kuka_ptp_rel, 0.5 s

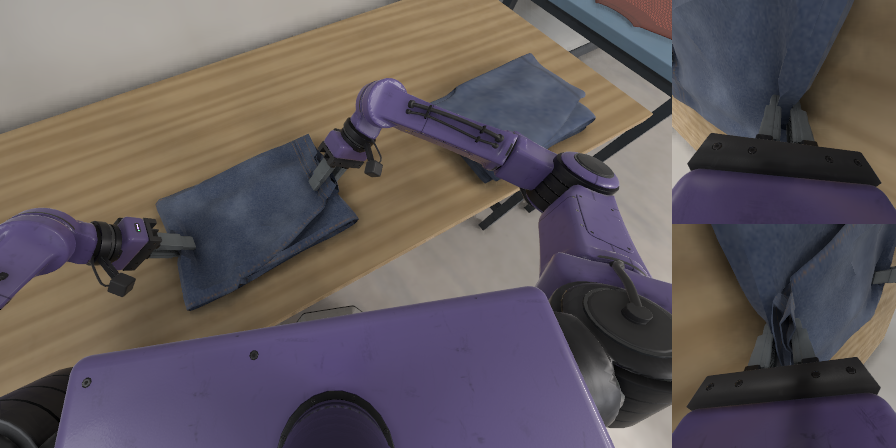R joints 62 41 109 102 -54 -85 58, 445 -25 823, -21 59 -78, -27 73 63, 24. L joints 110 110 56 140 -64 -71 65, 337 268 820, 19 -51 -84, -29 79 -54, 14. Torso joints 654. Base. Head -9 66. Camera 107 -9 1347, 41 -6 -91, -15 -99 0

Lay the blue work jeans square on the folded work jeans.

R: PTP_REL {A1 0.77, A2 0.11, A3 2.17, A4 0.96, A5 3.05, A6 -1.38, A7 1.68}
R: GRIP(14.0)
L: PTP_REL {A1 -0.78, A2 2.58, A3 4.44, A4 0.69, A5 6.30, A6 -0.63, A7 -2.80}
L: GRIP(8.1)
